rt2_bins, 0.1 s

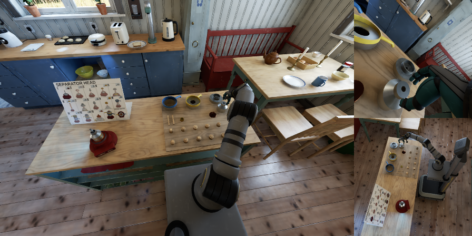R 599 -311 102, 0 0 -100, 100 -10 0, 45, tips 12 10 104, 20 68 106, 6 68 105. Base. Head -8 52. Camera 14 147 725, 61 -9 -79, -15 -99 0

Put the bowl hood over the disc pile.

0 128 129 123 128 128 126 110 128 128 128 128 128 128 128 128 128 128 128 128 128 128
